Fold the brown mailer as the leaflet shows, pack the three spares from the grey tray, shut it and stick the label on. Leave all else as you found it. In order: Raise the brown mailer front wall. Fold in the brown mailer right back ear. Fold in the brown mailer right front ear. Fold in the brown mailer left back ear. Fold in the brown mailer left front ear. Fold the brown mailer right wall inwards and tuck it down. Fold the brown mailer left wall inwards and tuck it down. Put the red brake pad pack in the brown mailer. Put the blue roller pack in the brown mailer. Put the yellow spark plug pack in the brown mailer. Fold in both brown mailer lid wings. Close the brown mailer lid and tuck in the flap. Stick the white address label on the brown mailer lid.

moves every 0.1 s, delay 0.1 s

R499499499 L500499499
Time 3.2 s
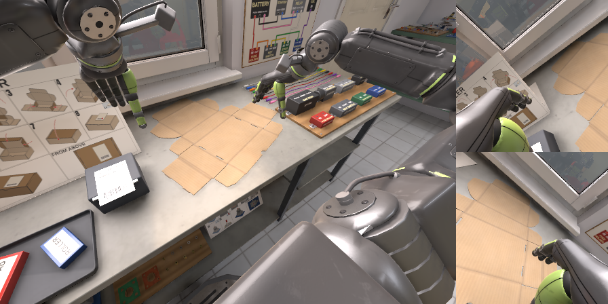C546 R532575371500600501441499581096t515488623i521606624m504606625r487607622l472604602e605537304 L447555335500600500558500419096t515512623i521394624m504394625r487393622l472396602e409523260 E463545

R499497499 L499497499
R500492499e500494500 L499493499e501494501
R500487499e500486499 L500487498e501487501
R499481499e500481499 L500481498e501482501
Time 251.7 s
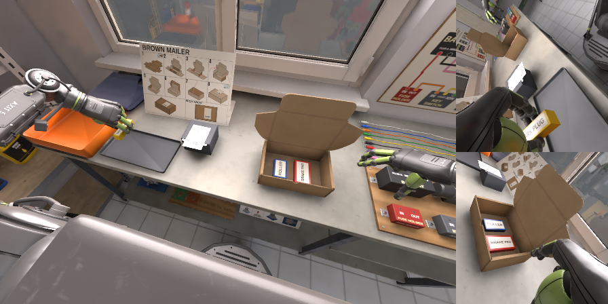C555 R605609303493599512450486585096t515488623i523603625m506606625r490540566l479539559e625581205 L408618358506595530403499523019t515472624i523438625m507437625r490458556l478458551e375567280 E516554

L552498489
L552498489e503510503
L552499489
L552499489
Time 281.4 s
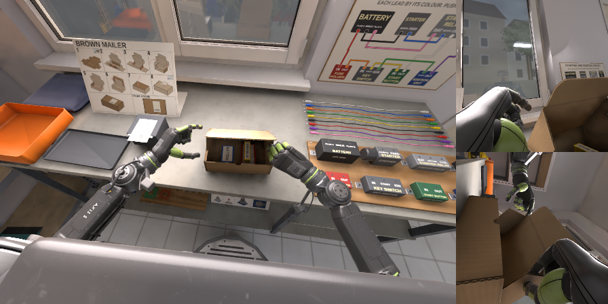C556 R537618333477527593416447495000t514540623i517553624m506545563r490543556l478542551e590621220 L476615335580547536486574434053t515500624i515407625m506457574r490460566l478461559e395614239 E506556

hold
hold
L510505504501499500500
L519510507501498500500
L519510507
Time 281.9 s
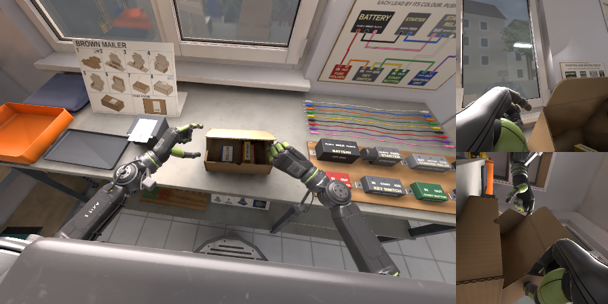C556 R537618333477527593416447495000t514540623i517553624m506545563r490543556l478542551e590621220 L477615336580547537486574435053t515500624i515407625m506457574r490460566l478461559e397615240 E506556

L513507506
L507503504
hold
hold
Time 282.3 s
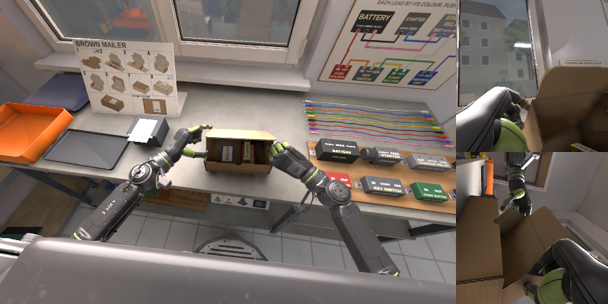C556 R537618333477527593416447495000t514540623i517553624m506545563r490543556l478542551e590621220 L483619338580547538487575435053t515500624i515407625m506457574r490460566l478461559e401618243 E506556

Lt500495500i500505500
hold
Lt500495500i500505500
Lt500495500i500505500
L500500500t500495500i500505500
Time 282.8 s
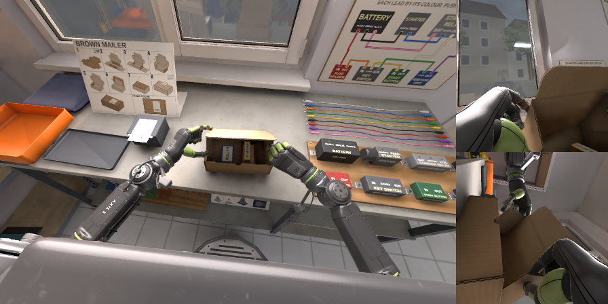C556 R537618333477527593416447495000t514540623i517553624m506545563r490543556l478542551e590621220 L484619338580547538487575435046t515495624i515412625m506457574r490460566l478461559e401618243 E506556

Li500505500
Lt500496500i500505500
hold
Lt500488499i501512499m500500498r500499498l501500498
Lt501480498i502520498m500500497r500500497
Lt501478497i502522497m500500497l501500497
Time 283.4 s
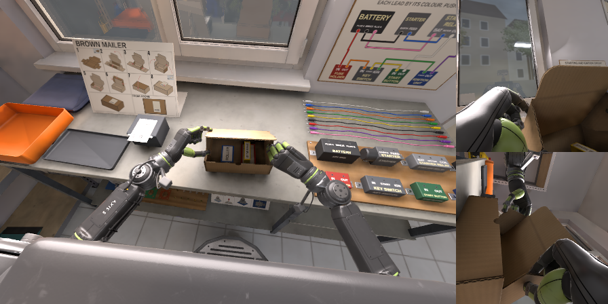C556 R537618333477527593416447495000t514540623i517553624m506545563r490543556l478542551e590621220 L484619338580547538487575435039t515491624i515417625m506457574r490460566l478461559e401618243 E506556

Lt500477497i502524497m500500497r500500497
Lm500500497r500500497l501500498
Lm500500497r500500497l500500498
Lm500500497r500500497l500500498
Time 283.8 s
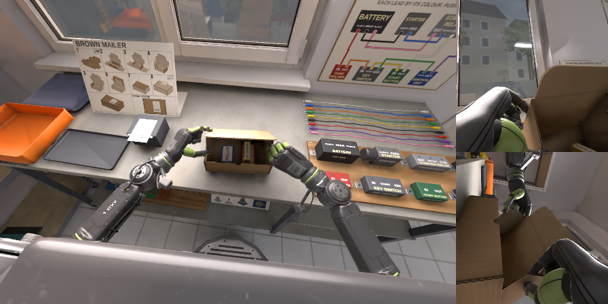C556 R537618333477527593416447495000t514540623i517553624m506545563r490543556l478542551e590621220 L484619339580547538487575435037t516489624i515418625m506457570r490460562l479460556e401618243 E506556

Rt507512496i502487494
Lm500500497r500499497l500499498
hold
Lm500500497l500499498
hold
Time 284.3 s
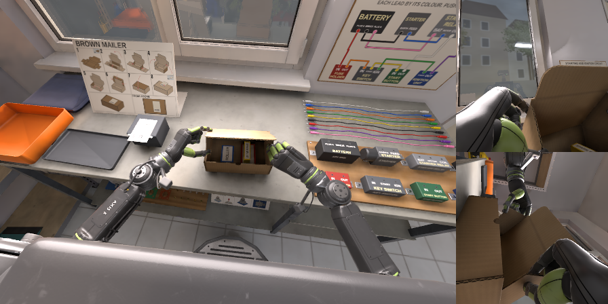C556 R537618333477527593416447495000t514540623i517553624m506545563r490543556l478542551e590621220 L484619339580547538487575435037t516489624i515418625m506457565r490459558l479459553e401618243 E506556

Lm500499498r500499499l500499499
hold
L499500500
Lm500499499r499499499
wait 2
R497499499499498500500t504506498i501494498
R494498497499497500500t501500500i500499500
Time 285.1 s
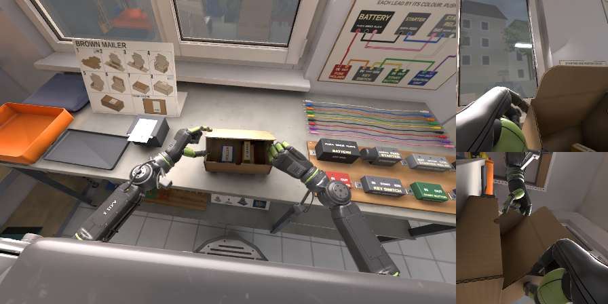C556 R537618333477527593416447495000t514540623i517553624m506545563r490543556l478542551e590621220 L484619339580547538487575435038t516489624i515418625m506455562r490458556l478458551e402618243 E506556

R497497498499497500500t500498500i500502500
R501496498499499500500t501500500i500501500
R504495493t501499500i500503500
R506493485t501501500i500501500 L500500499
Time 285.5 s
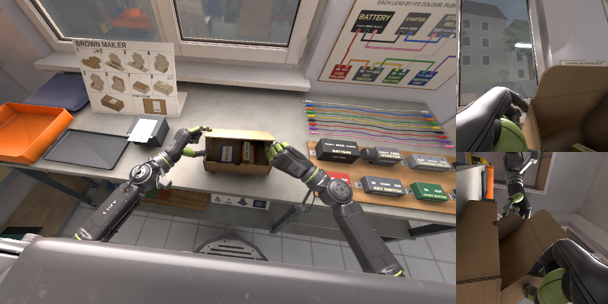C556 R536618332474529592416447493000t513536624i517554624m506545563r490543556l478542551e592620221 L483619339580547538487575435038t516489624i515417625m506455562r490458556l478458551e401618243 E506556

R511491478t501489500i499513500m500500502r500499502l500499501 Lt499479497r500499499
R517490476i498515500m500498507r500498506l501498505
R527489479t500489500i498513499m500499504r500499505l500499504
R532489485499500501500t500494500i498504498m500499508r500499503l500499503 L498500502500499501500
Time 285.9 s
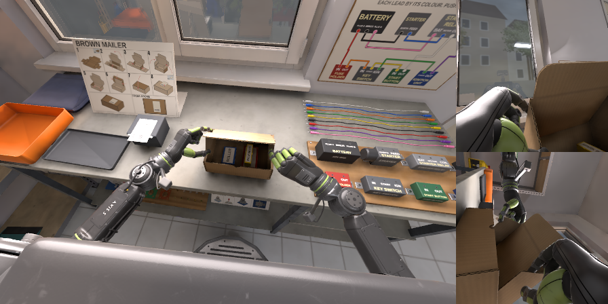C556 R540615323474529592416447493014t515529624i516572626m506545565r490542558l478540552e595617212 L484619338580546537487575435037t516488624i516417626m506455562r490457556l478458551e401618243 E506556

R526486496495496503500t500495500i498495498r500500502l500500502 L495500504
R515481504490490505500i498488499m500500505r500500502e533479519 Lt497477497i501524496
R504481508487487505500i501495501r500500502l501500502 Lt501485497i501513497
R502482509487488505500m500500501r500500502 Lt500506503i498494503m500502512r500503510l501503508
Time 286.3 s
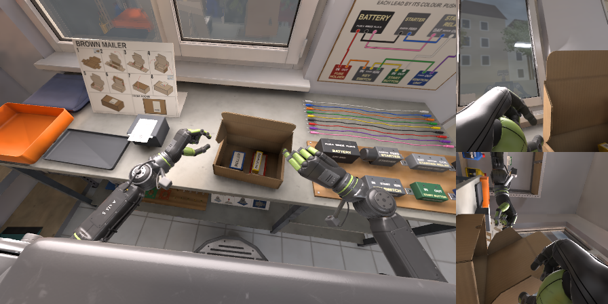C556 R548609320466535587418443491023t514522624i514576624m506544573r490541562l478540556e604610211 L483619338580547538487575435006t515469622i517440622m506455562r490457556l478458551e401618243 E506556

R501489505492493503500r500500502l500500502 Lt499507503i498494504
Rm500500501r500500502l500500502 Lt499505503i498495503
Lt500497501i500502501
R499499500500500500500r500499501 Lt499494500i500505500
